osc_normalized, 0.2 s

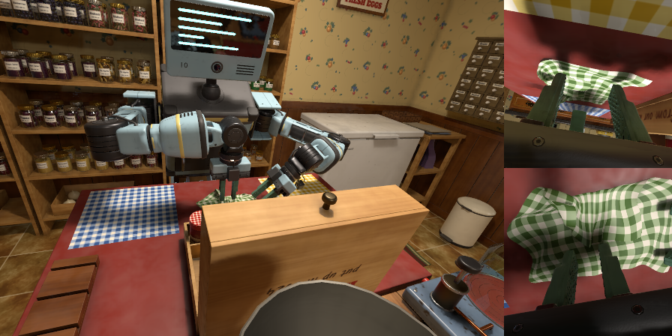R 457 2 47, 0 0 -100, -1 100 0, 25. L 461 103 25, -6 -71 -70, 100 -9 0, 48. Base. Camera 1062 -180 468, -83 34 -45, 33 94 11

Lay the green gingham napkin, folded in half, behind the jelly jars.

[-0.005, -0.002, -0.012, 0.000, 0.000, 0.000, 0.55, 0.000, 0.000, 0.000, 0.000, 0.000, 0.000, 0.13, 0.000, 0.000, 0.000]
